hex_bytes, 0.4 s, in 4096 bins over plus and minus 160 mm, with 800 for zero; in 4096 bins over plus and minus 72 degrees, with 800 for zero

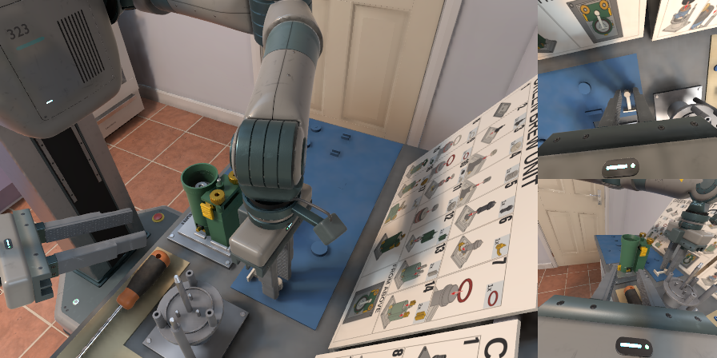R -229 439 353, 76 34 55, 59 0 -81, 46. L -10 519 306, 0 100 0, -53 0 -85, 27. Camera 538, -3 70 72, 100 4 0

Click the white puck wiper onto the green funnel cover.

800800800800800800A437FE7FE7AC8027FD800FF8
